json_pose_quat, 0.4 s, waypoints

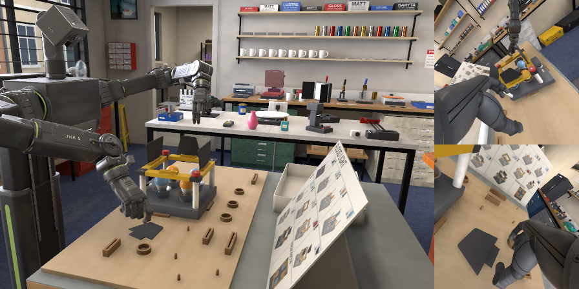R 475 -261 59, 0 0 -100, 93 -36 0, 33, tips 13 8 92, 13 71 93, 5 36 62, -9 33 55, -18 33 50. L 493 196 250, 0 0 -100, -26 97 0, 60, tips 13 -3 105, 20 -76 106, 5 -75 105, -9 -34 55, -18 -33 49. Base. Camera 859 -964 476, -23 94 -26, 97 25 3
{"right": {"position": [0.475, -0.261, 0.059], "rotation": [0.002, 0.824, 0.566, 0.001], "gripper": 0.033, "thumb": [0.013, 0.008, 0.092], "index": [0.013, 0.071, 0.093], "middle": [0.005, 0.036, 0.062], "ring": [-0.009, 0.033, 0.055], "little": [-0.018, 0.033, 0.050]}, "left": {"position": [0.493, 0.196, 0.250], "rotation": [0.000, 0.131, -0.991, 0.000], "gripper": 0.060, "thumb": [0.013, -0.003, 0.105], "index": [0.020, -0.076, 0.106], "middle": [0.005, -0.075, 0.105], "ring": [-0.009, -0.034, 0.055], "little": [-0.018, -0.033, 0.049]}, "base": [0.000, 0.000, 0.000]}

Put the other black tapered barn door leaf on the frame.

{"right": {"position": [0.474, -0.260, 0.007], "rotation": [0.002, 0.822, 0.569, 0.000]}, "left": {"position": [0.493, 0.197, 0.250], "thumb": [0.013, -0.002, 0.105]}}
